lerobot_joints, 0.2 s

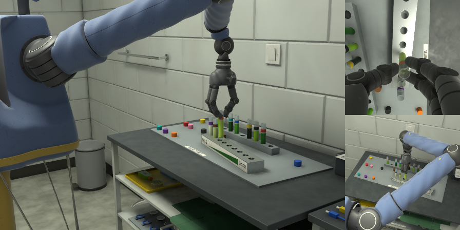R joints 123 43 -124 111 -73 20 -14, 712 -282 165, -4 0 -100, -97 22 4, 7, tips 0 -17 176, 15 13 178, -15 13 178. Torso joints 628. Camera -297 -1522 523, 52 83 -22, 84 -54 -3
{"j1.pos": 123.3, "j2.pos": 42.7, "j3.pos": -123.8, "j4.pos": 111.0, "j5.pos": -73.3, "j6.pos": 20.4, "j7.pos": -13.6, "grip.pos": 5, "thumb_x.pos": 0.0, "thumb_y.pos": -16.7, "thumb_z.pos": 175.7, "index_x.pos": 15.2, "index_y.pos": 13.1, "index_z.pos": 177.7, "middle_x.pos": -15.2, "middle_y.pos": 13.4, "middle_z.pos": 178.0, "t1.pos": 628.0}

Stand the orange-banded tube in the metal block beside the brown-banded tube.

{"j1.pos": 122.7, "j2.pos": 42.2, "j3.pos": -123.6, "j4.pos": 110.9, "j5.pos": -73.0, "j6.pos": 20.3, "j7.pos": -13.1, "grip.pos": 0, "thumb_x.pos": 0.0, "thumb_y.pos": -10.1, "thumb_z.pos": 172.8, "index_x.pos": 15.2, "index_y.pos": 7.9, "index_z.pos": 175.4, "middle_x.pos": -15.2, "middle_y.pos": 6.9, "middle_z.pos": 175.8, "t1.pos": 628.0}
